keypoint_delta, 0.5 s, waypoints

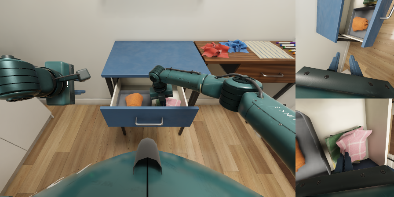R 88 530 435, 22 98 0, 98 -22 0, 3. L -232 286 317, 1 70 71, 0 71 -70, 30. Base. Head 0 48. Camera 594, 0 74 67, 100 0 0

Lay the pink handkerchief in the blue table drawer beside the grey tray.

R471514500516499499523492499 L500500500 E500500
